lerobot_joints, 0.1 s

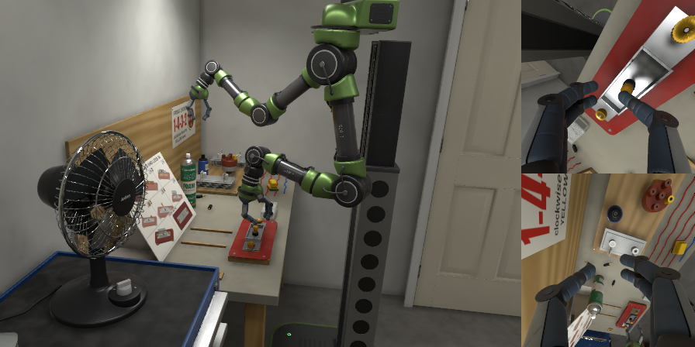R joints 27 42 85 30 -97 143, 663 -451 351, 0 1 -100, -92 -38 0, 34, tips 0 -26 145, 12 25 147, -12 25 146. L joints -25 -21 124 -15 -92 -127, 284 108 94, -33 -19 -93, 80 46 -38, 28, tips 0 23 145, 12 -22 146, -12 -23 146. Torso joints 750. Base. Camera 139 1495 700, 10 -95 -30, -99 -12 4
{"right_j1.pos": 26.7, "right_j2.pos": 42.3, "right_j3.pos": 84.5, "right_j4.pos": 30.0, "right_j5.pos": -97.3, "right_j6.pos": 142.9, "right_grip.pos": 27, "right_thumb_x.pos": 0.0, "right_thumb_y.pos": -26.5, "right_thumb_z.pos": 145.4, "right_index_x.pos": 11.5, "right_index_y.pos": 25.0, "right_index_z.pos": 146.6, "right_middle_x.pos": -11.5, "right_middle_y.pos": 25.1, "right_middle_z.pos": 146.1, "left_j1.pos": -25.1, "left_j2.pos": -21.4, "left_j3.pos": 124.2, "left_j4.pos": -14.6, "left_j5.pos": -92.1, "left_j6.pos": -127.0, "left_grip.pos": 22, "left_thumb_x.pos": 0.0, "left_thumb_y.pos": 22.9, "left_thumb_z.pos": 144.8, "left_index_x.pos": 11.5, "left_index_y.pos": -22.3, "left_index_z.pos": 146.2, "left_middle_x.pos": -11.5, "left_middle_y.pos": -22.6, "left_middle_z.pos": 146.2, "t1.pos": 749.9, "forward.pos": 0.0, "left.pos": 0.0, "turn_left.pos": 0.0}

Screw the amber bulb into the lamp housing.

{"right_j1.pos": 26.6, "right_j2.pos": 42.4, "right_j3.pos": 84.4, "right_j4.pos": 30.0, "right_j5.pos": -97.3, "right_j6.pos": 142.9, "right_grip.pos": 27, "right_thumb_x.pos": 0.0, "right_thumb_y.pos": -26.6, "right_thumb_z.pos": 145.4, "right_index_x.pos": 11.5, "right_index_y.pos": 25.5, "right_index_z.pos": 146.6, "right_middle_x.pos": -11.5, "right_middle_y.pos": 25.2, "right_middle_z.pos": 146.0, "left_j1.pos": -25.2, "left_j2.pos": -21.4, "left_j3.pos": 122.7, "left_j4.pos": -14.5, "left_j5.pos": -90.8, "left_j6.pos": -126.6, "left_grip.pos": 24, "left_thumb_x.pos": 0.0, "left_thumb_y.pos": 25.5, "left_thumb_z.pos": 145.6, "left_index_x.pos": 11.5, "left_index_y.pos": -22.5, "left_index_z.pos": 146.2, "left_middle_x.pos": -11.5, "left_middle_y.pos": -23.6, "left_middle_z.pos": 146.2, "t1.pos": 749.7, "forward.pos": 0.0, "left.pos": -0.1, "turn_left.pos": 0.0}
